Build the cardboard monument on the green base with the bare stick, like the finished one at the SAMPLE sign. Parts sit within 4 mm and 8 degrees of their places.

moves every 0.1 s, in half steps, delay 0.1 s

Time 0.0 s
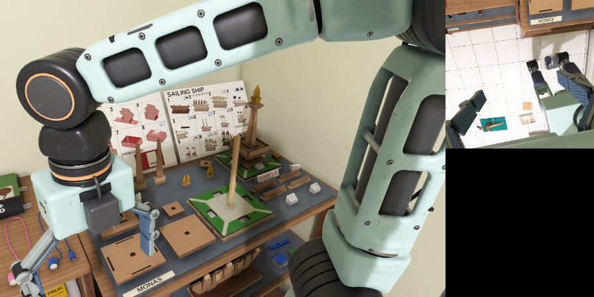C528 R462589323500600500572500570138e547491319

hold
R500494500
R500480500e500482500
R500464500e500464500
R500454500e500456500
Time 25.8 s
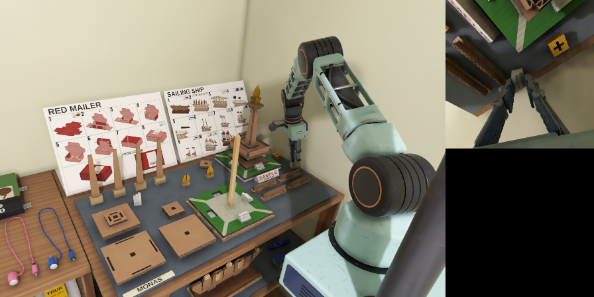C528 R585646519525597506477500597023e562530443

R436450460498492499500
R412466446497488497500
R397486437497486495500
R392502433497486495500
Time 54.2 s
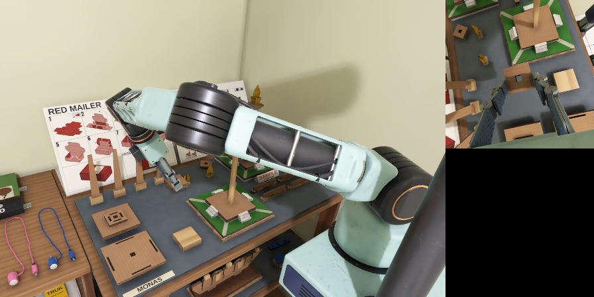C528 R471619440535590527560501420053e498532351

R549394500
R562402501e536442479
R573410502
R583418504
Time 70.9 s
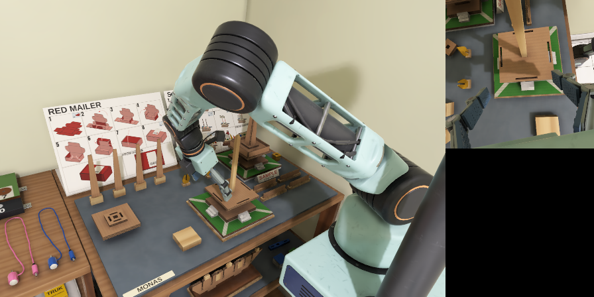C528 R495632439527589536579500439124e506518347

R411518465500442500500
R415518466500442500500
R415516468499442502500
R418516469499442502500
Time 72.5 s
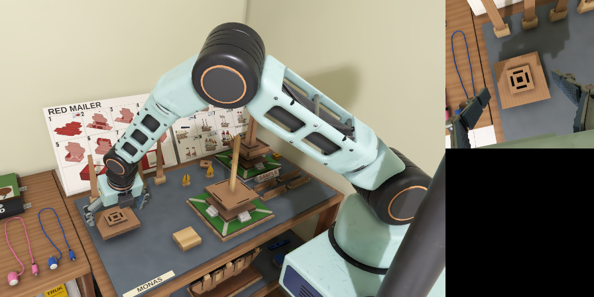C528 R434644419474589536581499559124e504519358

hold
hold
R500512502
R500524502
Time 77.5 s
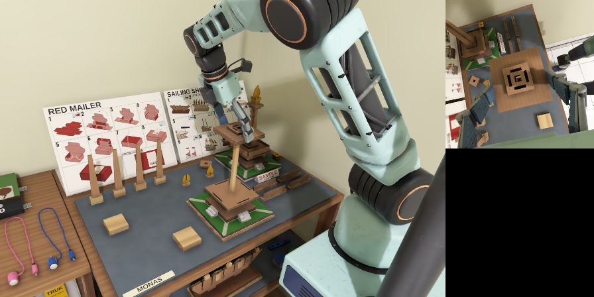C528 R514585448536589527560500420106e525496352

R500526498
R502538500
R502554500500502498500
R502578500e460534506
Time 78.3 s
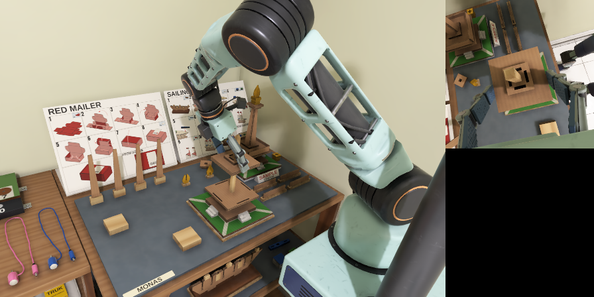C528 R514613447536589527559500420106e513507355

R502584500
R502584500
R502578500
R502558500
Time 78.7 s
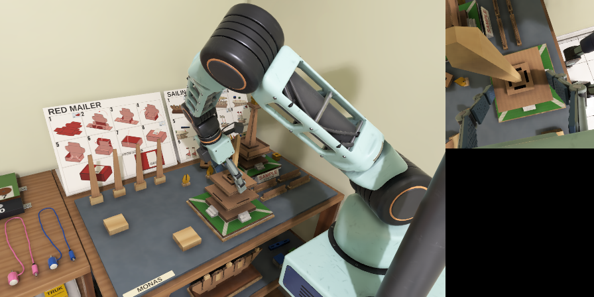C528 R514630447536589527560500420106e506515359

R502534500
R502518500
R502510500
R502506500
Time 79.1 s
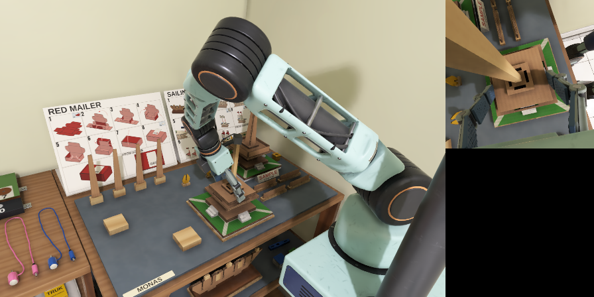C528 R514636447536589527559500420106e504518361

hold
hold
R500500500500500500500
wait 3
R500500500500500500518
hold
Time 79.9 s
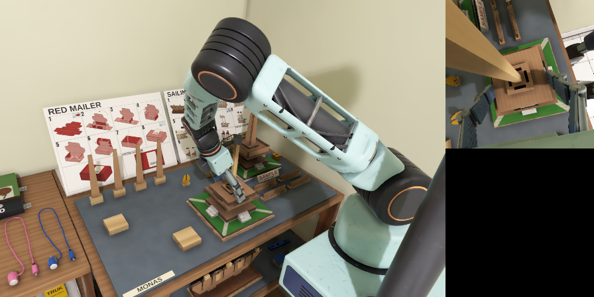C528 R514636447536589527559500420108e504518361

hold
hold
R498494499
R493482496
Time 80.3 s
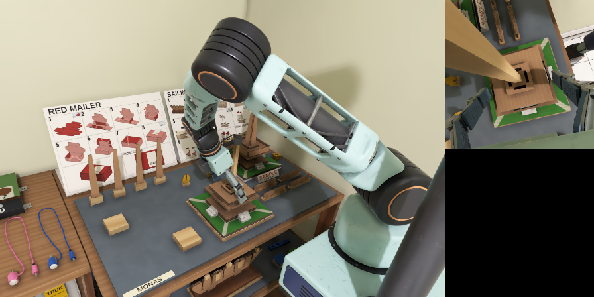C528 R514635447536589527559500420124e504518360

R485468489
R480454487
R482452486
R490472492
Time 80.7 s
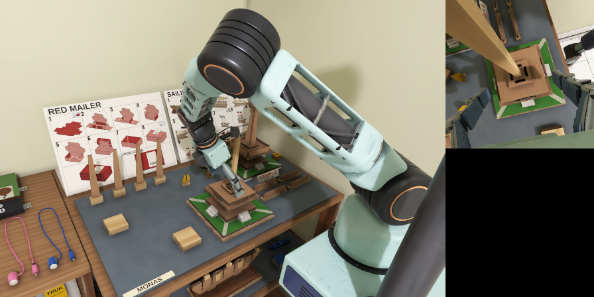C528 R510626445536589527560501420124e508514356

hold
R500502500
hold
hold
R500478498500500500460
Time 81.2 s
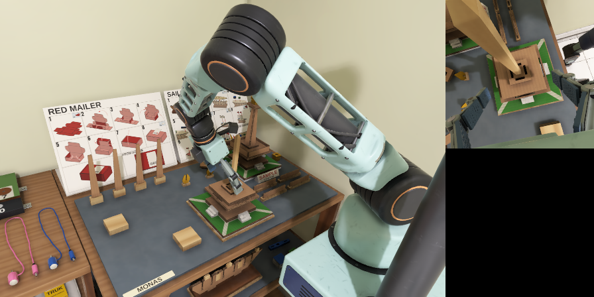C528 R510625444536589527559500420124e508513356

R495454495498500500460
R486424485499500502460
R479404474499500502460
R472398464498500500460
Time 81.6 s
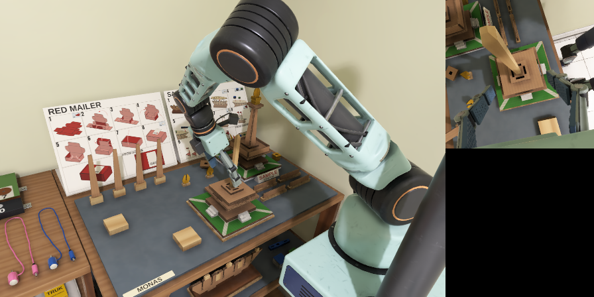C528 R508613442535590527560501420095e515505351

R472404462498500500460
R482414478500502500460
R504422499498502500460
R530426529498500500472
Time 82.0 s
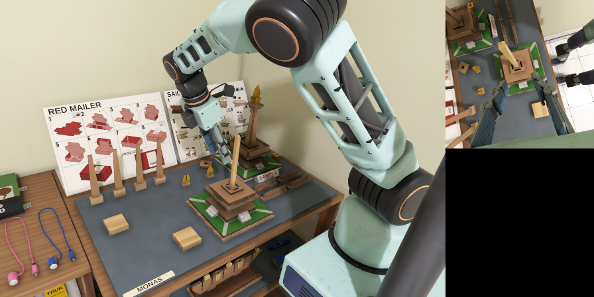C528 R503593436534590526559501420037e524498347

R556428556498500500500e532470529
R572438572499500502500e529472540
R576450580497500503500
R579462583
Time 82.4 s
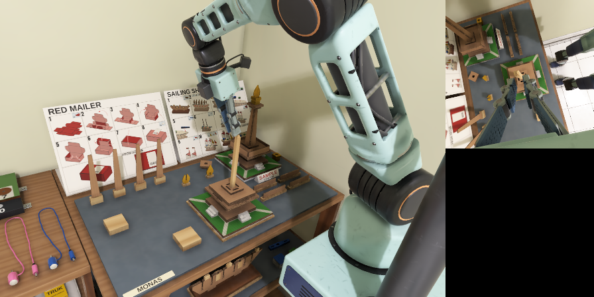C528 R516578448532591525560501420016e531491356

R582474586499500502500
R577504582499500502500
R569534575
R558566566500500502500
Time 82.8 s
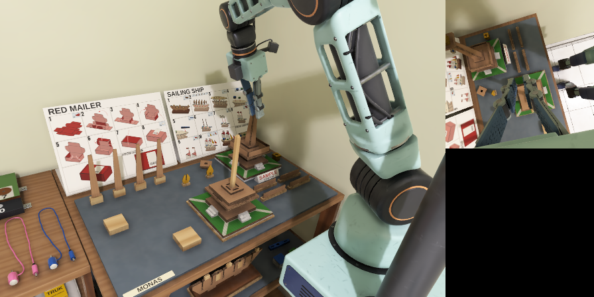C528 R533575466531593522559500419016e533490369

R549590554499500502500
R539608540499500502500
R526616529501498504500
R517622518501498504500
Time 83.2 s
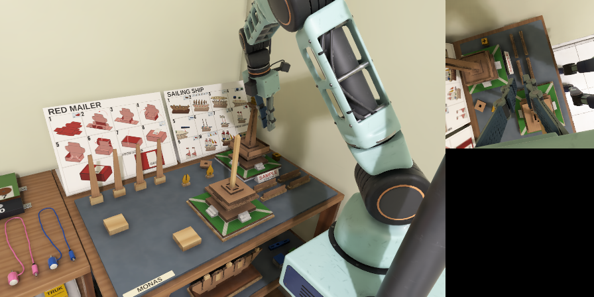C528 R544596477529593520559499419016e528496383

R514624515
R509624510499500502500
R505620505
R503606503501500504500
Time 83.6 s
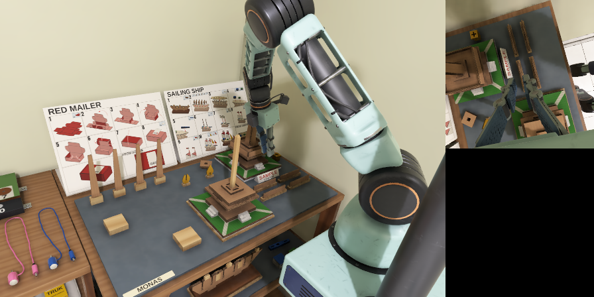C528 R547622480528594519559499420016e522507396

R500588500501500504500
R500570500
R500554500
R500528498
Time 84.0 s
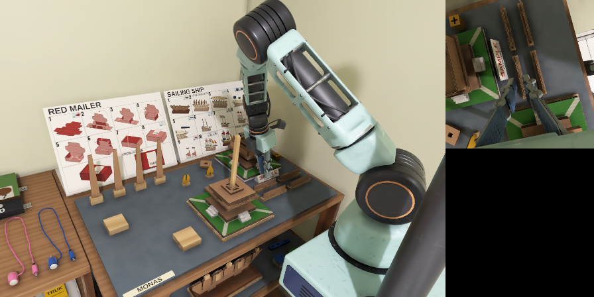C528 R547641481527595519559499419016e519515404

R500508498
hold
hold
R498510500
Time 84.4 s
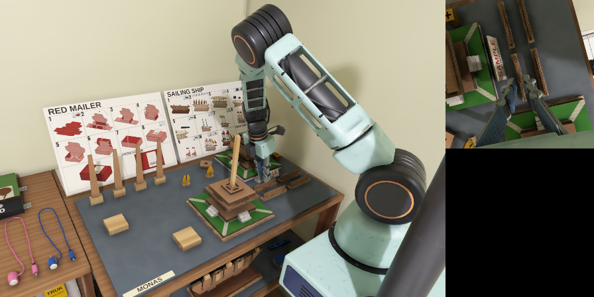C528 R547643480526595519559500420016e519515404

R499518502
R500522502
R500520500
R500516498
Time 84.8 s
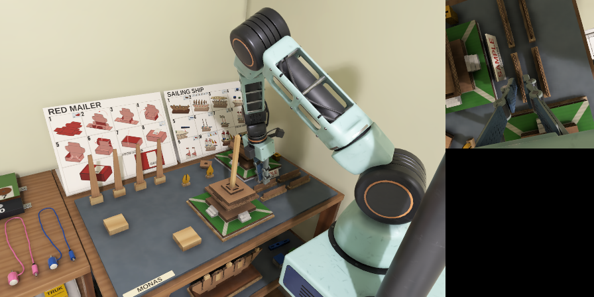C528 R547647481526595519559500420016e519517406

R500510500
hold
R500502500
hold
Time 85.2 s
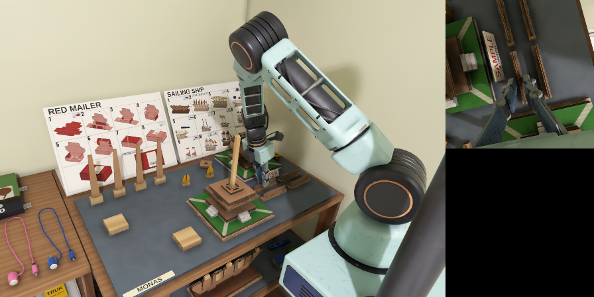C528 R547649481526595519559500420016e519518407

hold
hold
R500500500500500500484
hold
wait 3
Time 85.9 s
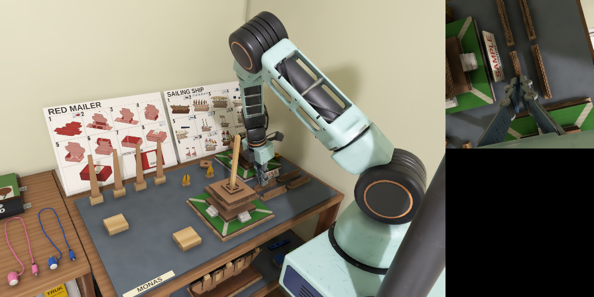C528 R547649481526595519559500420003e519518407

hold
R500492500
R500478500
R490466501
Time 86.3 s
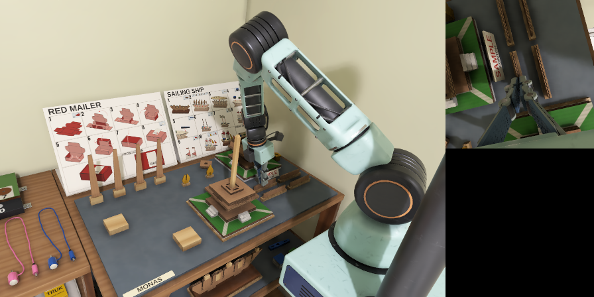C528 R547648481526595519559500420003e519517406

R472460505498500499500e487496474
R443458510495500497500
R413458514492500494500
R396460506492500494500
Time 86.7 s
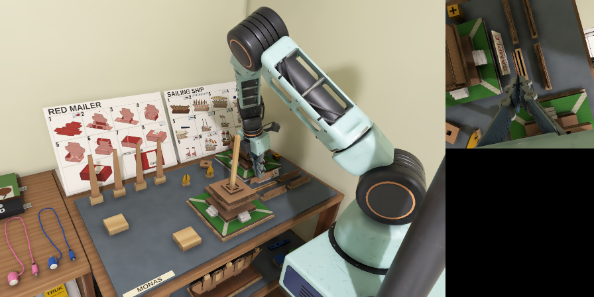C528 R538639482527595517559497420003e515518400

R395462485492500494500
R401462459492500494500
R419464434492500494500
R431470423493500496500
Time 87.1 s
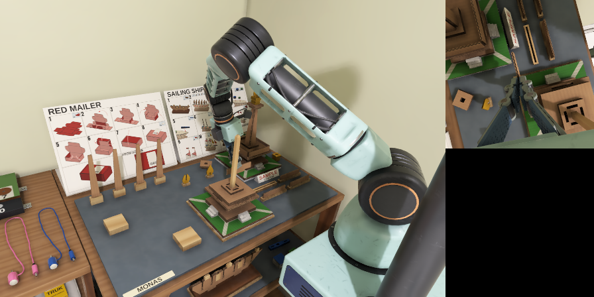C528 R516630477532594511559489420003e509520392

R446478425493500496500
R460492440
R476506463498500499500
R487510481498500499500
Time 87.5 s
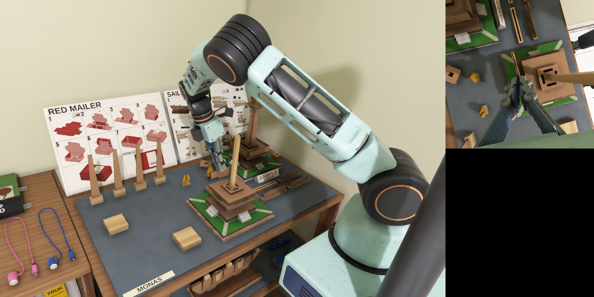C528 R505627462535593508559485421003e507519383

R494506491
hold
hold
R500502500
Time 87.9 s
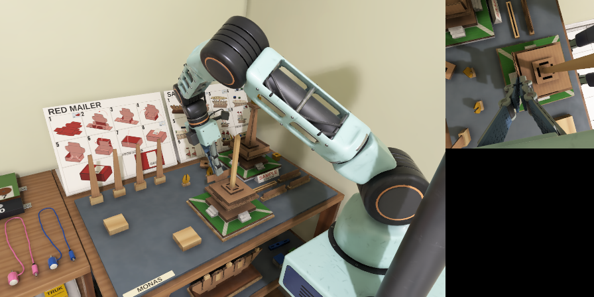C528 R504628461535593507559484421003e506519383

hold
hold
hold
R502502500
R503506497
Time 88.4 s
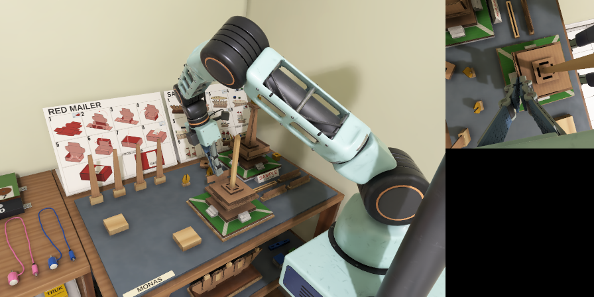C528 R504628461535593507559484421003e506519383

R503508495500500502500
R501508496
R501508498
R500506500502500500500
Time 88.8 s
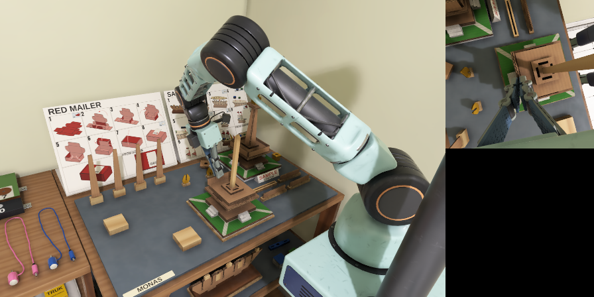C528 R505630460534594508559485421003e506519382

R499502502502500501500
R502502500508500506500
R505504495513500511500
R504504493515500511500
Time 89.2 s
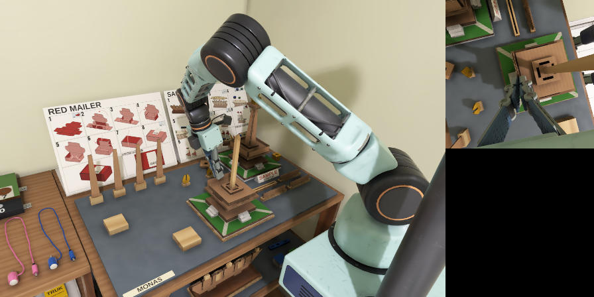C528 R505631460530594513560492420003e507517379

R503506495515500509500
R501506498510500506500
R501502498
hold
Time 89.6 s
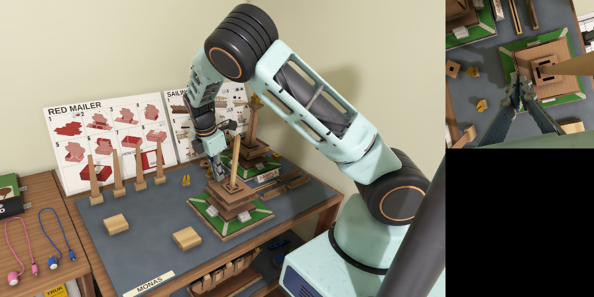C528 R506631459526595520560501420003e508514375

R500500500
R500500500500500500510
hold
hold
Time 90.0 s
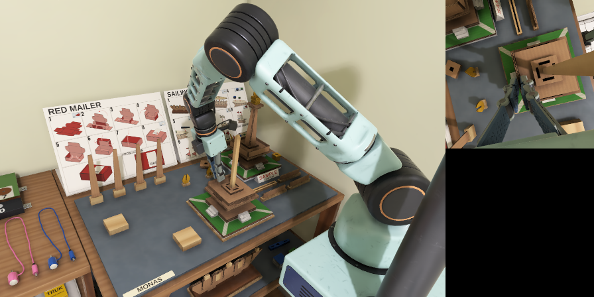C528 R506631459526595520560501420016e508514375

hold
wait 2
R500488500e500498494
R500474500e504492491
R500452502
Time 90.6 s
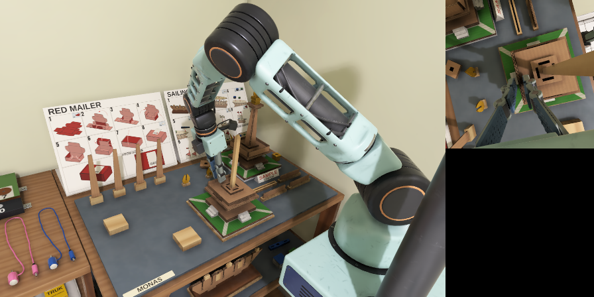C528 R505630459526594520560501420016e509513374

R505432505
R513414511
R521412519
R536432534
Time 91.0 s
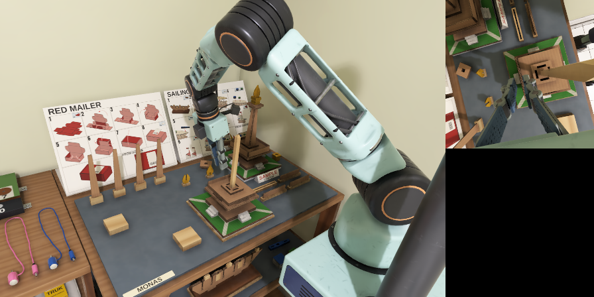C528 R507614460525595521560501420016e515505372

R547464546
R560504559
R569536567
R577554569
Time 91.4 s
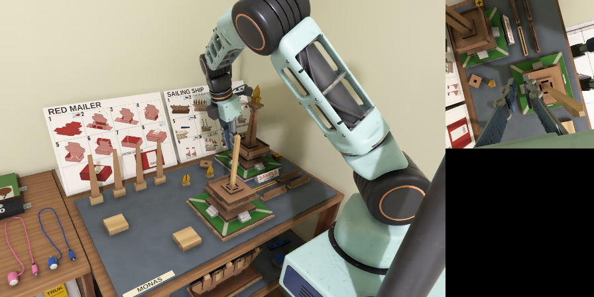C528 R519609471526595520560501420016e518504382

R583558566500500500500
R588558562
R591556559500500500500
R594552552
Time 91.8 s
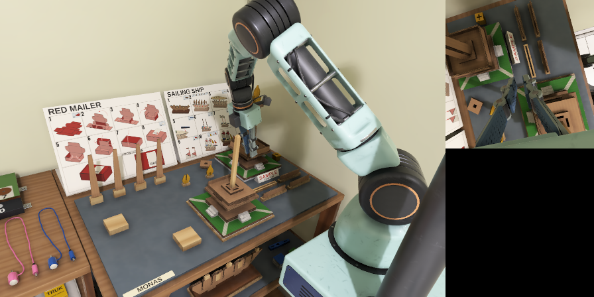C528 R537622485526595519560500420016e521510398

R599550549e528522571
R599546541e534520568
R601546538e542520568
R593546534e543520563
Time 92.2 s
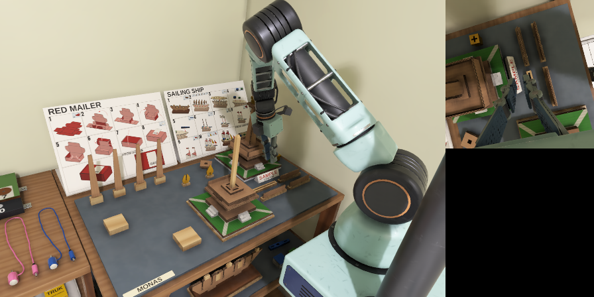C528 R559633495526595519559499420016e528514414

R575542528e538520552
R552536518e526520539
R530530511
R512516505
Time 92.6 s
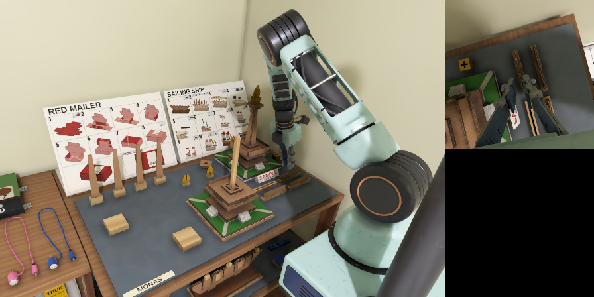C528 R574642500526595518559499420016e534519423

R504506501500500500500
hold
hold
R498508500
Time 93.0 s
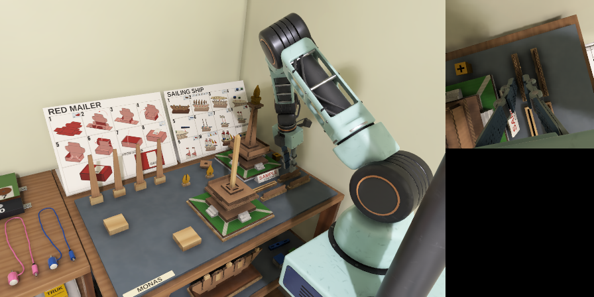C528 R575643500526595518559499420016e535519424

R498516500
R500520500
R500520500
R500516500
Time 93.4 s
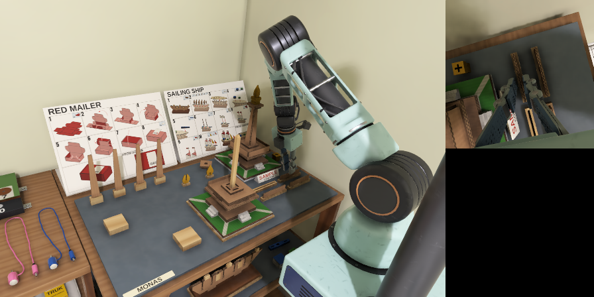C528 R575647500526595518559499420016e535521425

R500512500
hold
R500502500
hold
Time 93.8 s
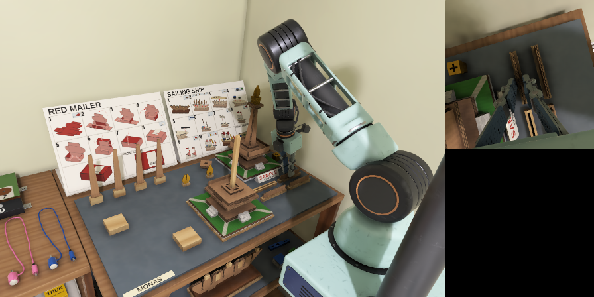C528 R575649500526595519559499420016e535522426

hold
hold
R500500500500500500484
hold
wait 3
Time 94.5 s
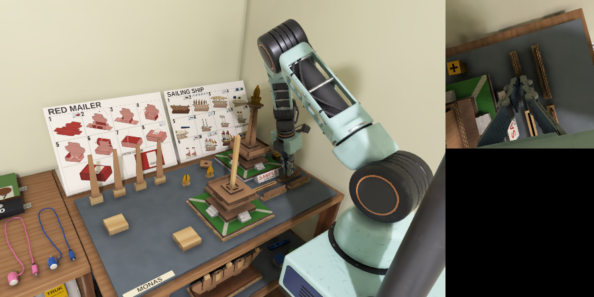C528 R575649501526595519559499420003e535522426

hold
R500492500
R500478500
R492462492500492500500
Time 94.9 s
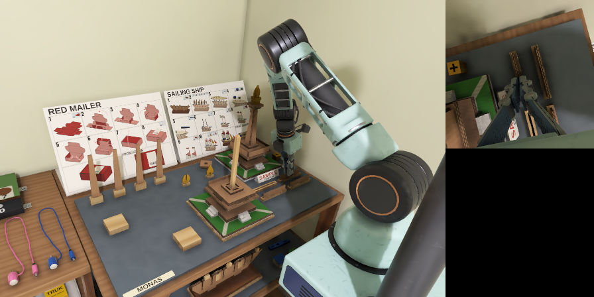C528 R575648501526595519559499420003e535521425

R480450478500476502500
R466446463503460503500
R454452448503448503500
R446460442503442503500
